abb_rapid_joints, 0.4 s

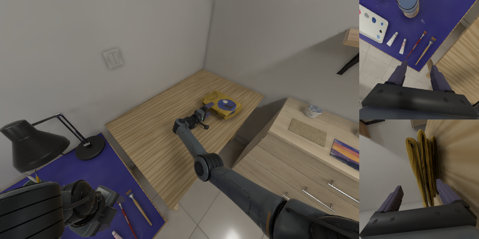R joints 49 -6 23 36 70 20 -89, 637 -524 80, 18 -98 -4, 0 4 -100, 86. L joints 127 33 -114 132 -68 21 45, 354 137 190, 0 0 -100, 63 -78 0, 60. Torso joints 328. Base. Head -30 50. Camera 227 -39 677, 56 -32 -77, -50 -87 0
T_ROB_R: MoveAbsJ [48.5,-6.2,22.6,35.7,70.3,20.4,-88.8], vmax, fine, tool0;
T_ROB_R: g_MoveTo 86.2;
T_ROB_L: MoveAbsJ [126.9,33.0,-113.9,131.7,-67.9,21.1,45.1], vmax, fine, tool0;
T_ROB_L: g_MoveTo 59.9;
Set_torso [328.1];
Set_base [0.0,0.0,0.0];
Set_head [-30.0,49.9];

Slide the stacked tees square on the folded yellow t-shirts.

T_ROB_R: MoveAbsJ [46.8,-7.0,20.1,40.6,71.1,17.9,-91.2], vmax, fine, tool0;
